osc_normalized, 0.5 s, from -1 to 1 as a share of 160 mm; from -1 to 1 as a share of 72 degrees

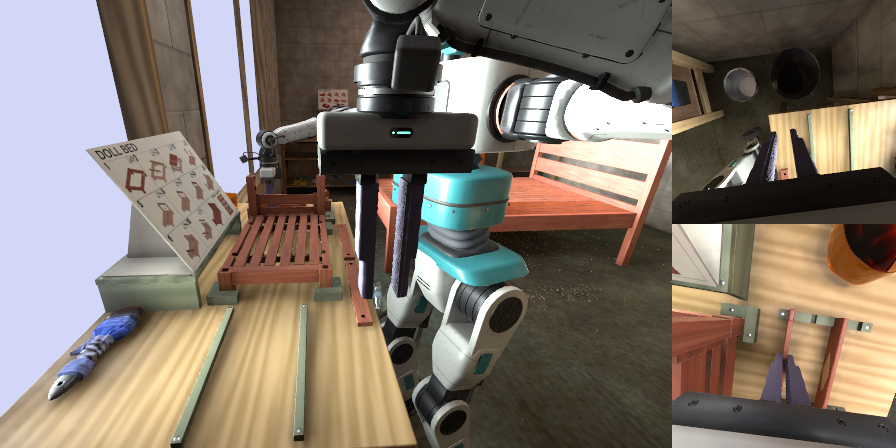R 407 -500 53, 0 0 -100, -26 -96 0, 7. L 419 379 254, 0 0 -100, 97 -25 0, 24. Base. Camera 561 625 425, -32 -88 -36, -94 34 1

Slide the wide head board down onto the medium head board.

[-0.013, 0.073, 0.459, 0.000, 0.000, 0.000, 1.00, 0.000, 0.000, 0.000, 0.000, 0.000, 0.000, 0.63, 0.000, 0.000, 0.000]
